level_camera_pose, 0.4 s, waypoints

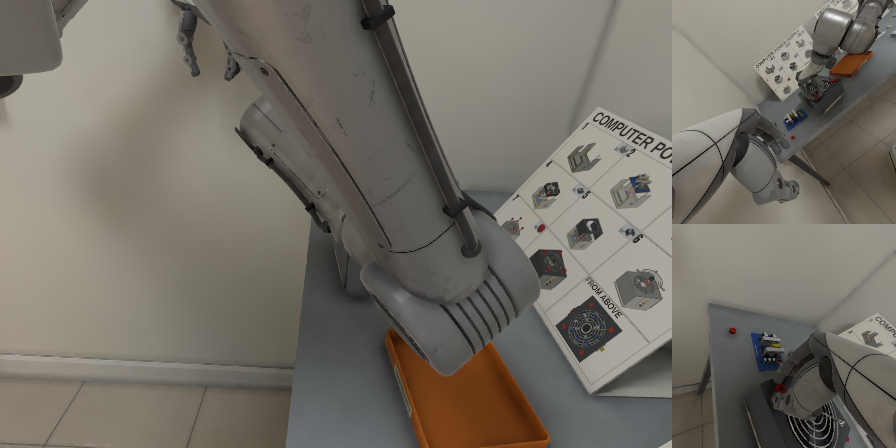R 44 328 653, 4 100 2, 71 -4 70, 12, tips 16 34 134, 25 62 135, 6 63 134, -11 43 71. L -224 168 837, 0 100 0, -100 0 10, 49, tips 13 -18 134, 25 -84 135, 6 -84 135, -11 -84 131. Base. Camera 438, 3 50 86, 100 -7 0
R511582413504600502571496570012t500500500i500500500m500500500r500500500 L444542459500600500400500510049t500500500i500500500m500500500r500500500 B500500500

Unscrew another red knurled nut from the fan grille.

R511582413500600505496495600000t501510498i499497499m500497499r500500495
